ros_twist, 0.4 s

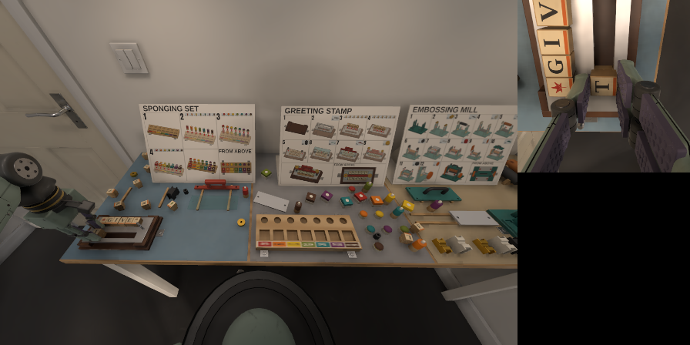R 467 485 58, 0 0 -100, -100 1 0, 24. Base. Head 0 46. Camera 237 0 539, 70 0 -72, 0 -100 0

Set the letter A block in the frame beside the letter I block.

twist: {linear: {x: 0.000, y: 0.000, z: 0.065}, angular: {x: 0.00, y: 0.00, z: 0.00}}
gripper: {position: 0.038}
cmd_vel: {linear: {x: 0.000, y: 0.000}, angular: {z: 0.000}}
head: {pan: 0.00, tilt: 0.00}
